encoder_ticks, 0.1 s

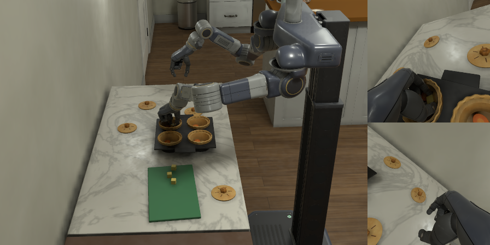R joints 72 58 -63 114 51 -91 21, 463 -315 152, 0 0 -100, 100 0 0, 21, tips 15 21 125, 16 72 125, 6 43 74, -10 40 66, -21 39 60. L joints 18 88 -111 87 70 -34 42, 494 -57 33, -9 -10 -99, -74 68 0, 6, tips 15 -31 124, 16 -59 126, 7 -45 65, -10 -41 58, -22 -41 52. Torso joints 589. Base. Camera 408 1669 1021, 2 -87 -49, -100 -1 -3
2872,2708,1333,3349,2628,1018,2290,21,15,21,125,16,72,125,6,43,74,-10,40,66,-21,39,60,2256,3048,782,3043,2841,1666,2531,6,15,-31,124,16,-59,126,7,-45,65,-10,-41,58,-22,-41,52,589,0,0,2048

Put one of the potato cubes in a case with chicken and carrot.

2872,2708,1333,3349,2628,1018,2290,21,15,21,125,15,72,125,6,43,75,-10,40,66,-21,40,60,2258,3049,782,3042,2845,1667,2527,0,15,-39,122,17,-52,123,7,-45,65,-10,-41,58,-21,-41,52,589,0,0,2048
